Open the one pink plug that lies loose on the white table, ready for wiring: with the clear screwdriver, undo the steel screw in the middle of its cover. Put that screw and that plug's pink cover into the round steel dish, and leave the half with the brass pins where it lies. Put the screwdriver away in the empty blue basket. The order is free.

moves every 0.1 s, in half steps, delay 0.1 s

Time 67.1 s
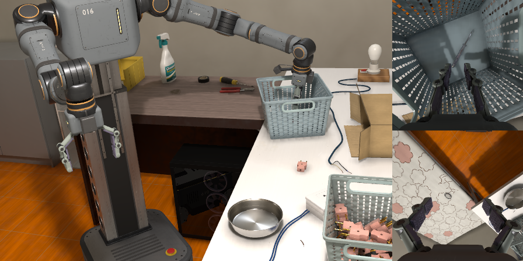C525 R421635504500600500589500546106e385606572 L575672673490596528516474595030e515603704

L537374422510422458500
L544392397490438452500
L538418378479444453500
L512458359473438464500
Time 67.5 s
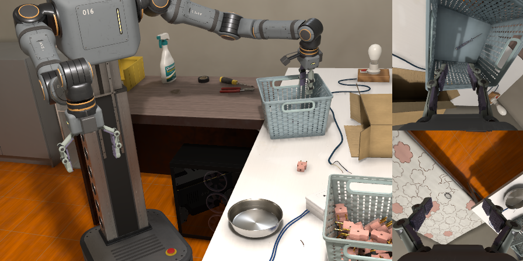C525 R420635505500600500589500546106e385606572 L583653656504597525467478592046e517604693

L484488345471432478500
L461504338472428491500
L450502338474430496500
L443490342478434501500
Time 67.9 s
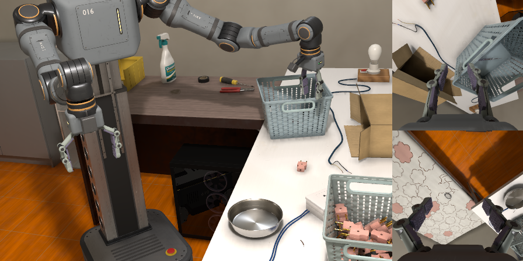C525 R421635504500600500589500546106e385606572 L578652627505599511429496570046e514610674

L436478347482438504500
L431466351485444505500
L434460363486450504500
L453468409492468501500
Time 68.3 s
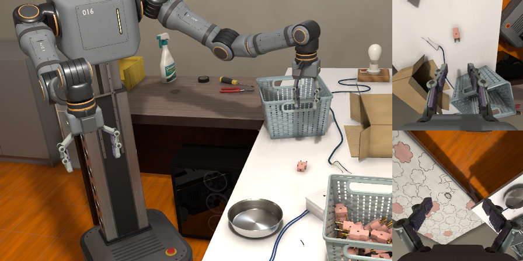C525 R421635504500600500589500546106e385606573 L569648603501600503410499543046e511610658

L475484459496484500500
hold
hold
hold
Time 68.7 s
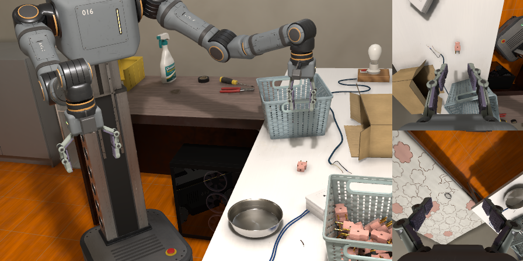C525 R420635504500600500589500546106e385606573 L564646594500600501406500533046e508608650

hold
hold
R496500502 L496498502
R496508502e501506497 L496508502e499506494
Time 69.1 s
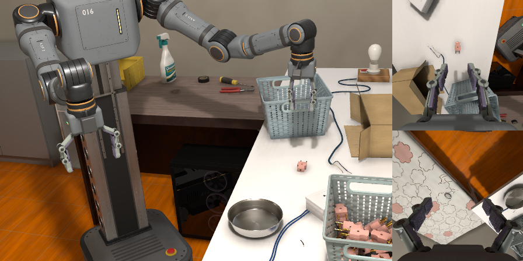C525 R420635504500600500589500546106e385606573 L564646594500600500406500534046e508608650

R496522502e501520497 L497522503e499520494
R496540502e501534497 L496538502e499534494
R498552501e502542499 L498550501e499542494
R498556501e500546500 L498554501e498546495
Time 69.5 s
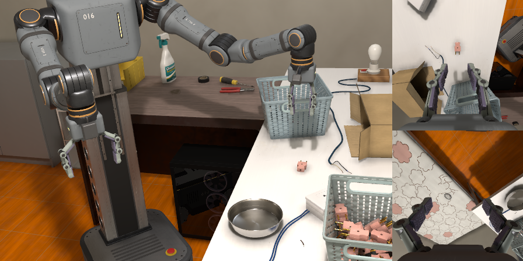C525 R420642504500600500589500546106e385612573 L564652594500600500406500534046e508614650

R498554501e500548500 L496554502e498546495
R497546503e501544497 L496546502e499544494
R497544503e501544497 L496544502e499544494
R497544503e501544497 L496542502e499544494
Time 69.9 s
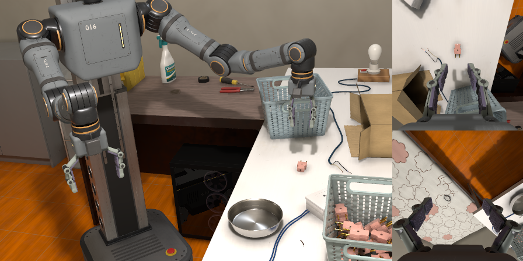C525 R420651504500600500589500546106e385621573 L564662594500600500406500534046e508623650

R496548502e501544497 L496546502e499544494
R498544501e501542497 L496542502e499542494
R498544501e501542497 L496544502e499542494
R496544502e501542497 L496542502e499542494
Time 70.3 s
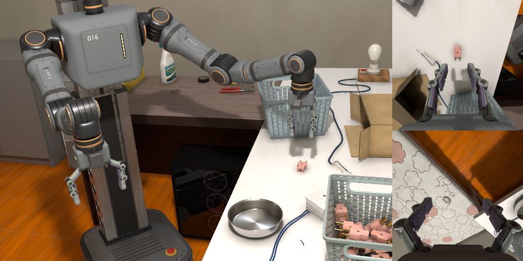C525 R421659504500600500589500546106e385628573 L564670594500600500406500534046e508630650

R496544502e501542497 L496542502e499542494
R496544502e501542497 L498542501e499542494
R498546501e501544497 L498544501e499544494
R498546501e501544497 L498546501e499544494
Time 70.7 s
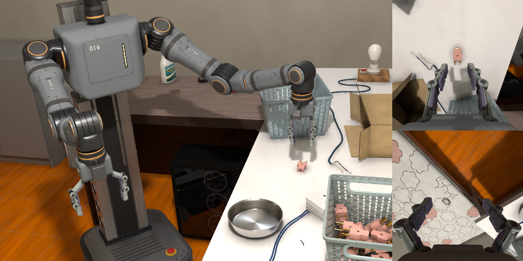C525 R420669504500600500589500546106e385639573 L564679594500600500406500534046e508641650

R498540501e501542497 L496540502e500544496
R497528503e503534497 L496528502e502536495
R497514503e503520497 L497512503e502520495
hold
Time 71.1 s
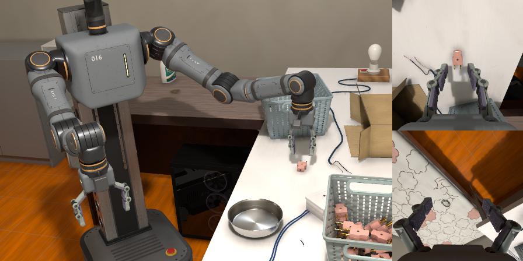C525 R420675504500600500589500546106e385645573 L564685594500600500406500534046e508647650

hold
hold
hold
L498516501500502500497
L497530499
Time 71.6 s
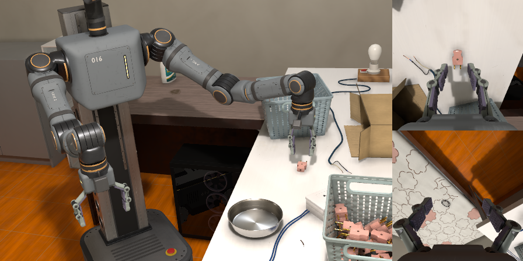C525 R420675505500600500589500546106e385646573 L564685594500600500406500534046e508648650

L496538500500502500500
L497536499500502500500
L496530502
L496526502
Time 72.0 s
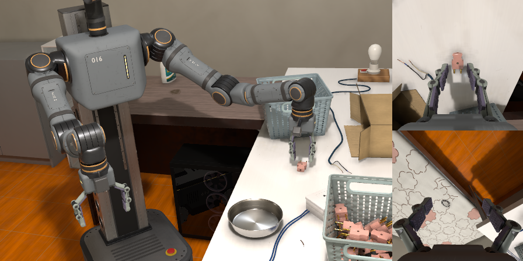C525 R421675505500600500589500546106e385646573 L564692594500600501406500535043e507649650

L497518503
L499510503
hold
hold
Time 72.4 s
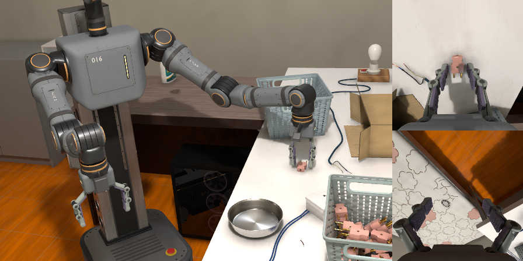C525 R420675505500600500589500546106e385646573 L564696594500600501406500535043e507650650

L496498502
L496498502500500500482
hold
hold
hold
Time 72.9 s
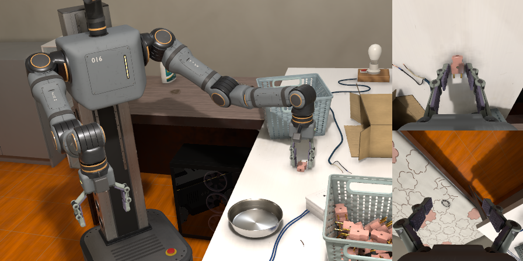C525 R420675505500600500589500546106e385646573 L564696594500600501406500535033e506650650

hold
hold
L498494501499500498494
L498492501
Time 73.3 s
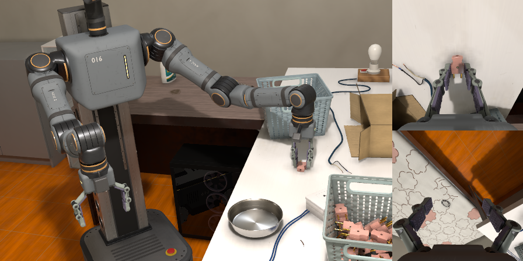C525 R420675505500600500589500546106e385646573 L564696594500600501406500535029e507650650

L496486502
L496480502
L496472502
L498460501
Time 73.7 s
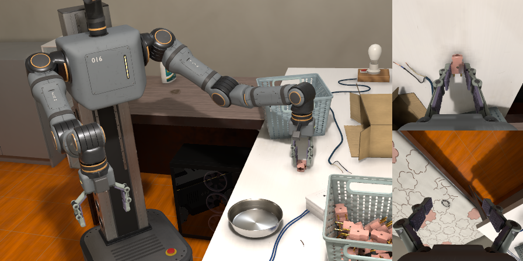C525 R420675505500600500589500546106e385646573 L564693594500600500406500535029e507650651

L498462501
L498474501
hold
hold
